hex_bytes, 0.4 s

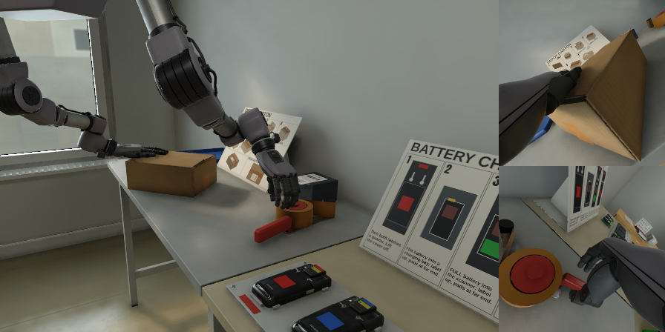R 89 340 900, -1 100 0, 66 0 -75, 46, tips 15 16 124, 23 77 125, 5 77 125, -14 78 122, -35 78 110. L -397 378 1316, 43 89 17, -82 46 -33, 28, tips 53 -105 74, 30 -143 98, 5 -152 103, -20 -143 99, -44 -122 85. Base. Camera 434, 0 26 96, 100 -1 0

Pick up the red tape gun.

7F287BA737EB80D75785C800800800800800800800800800800800800800800800800800800800800800BB38008008007FF7F57F08008008007FB7F67F4800800800800800800
